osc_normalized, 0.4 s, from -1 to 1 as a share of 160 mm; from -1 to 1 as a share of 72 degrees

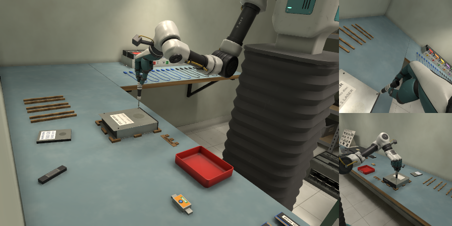R 412 -387 960, 2 -8 -100, -13 -99 8, 3, tips 18 34 124, 15 62 125, 7 44 66, -9 41 58, -20 39 54. Base. Camera 978 338 1226, -66 -64 -40, -72 68 9

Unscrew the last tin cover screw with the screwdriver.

[-0.001, -0.027, -0.003, -0.004, -0.004, 0.629, 1.00, 0.000, 0.000, 0.000, 0.000, 0.000, 0.000, 0.000, 0.000, 0.000, 0.000, 0.000, 0.000, 0.000, 0.000, 0.000, 0.000, 0.000, 0.000]
